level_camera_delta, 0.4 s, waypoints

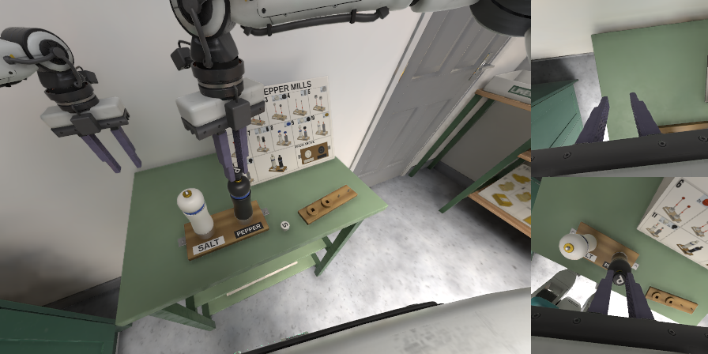R -63 266 273, 0 100 0, 73 0 69, 23. L -380 328 360, 0 100 0, 91 0 41, 40. Base. Camera 470, 0 72 69, 100 0 0

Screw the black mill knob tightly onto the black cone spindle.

R500500500500596500494 L500500500500500500500 B500500500
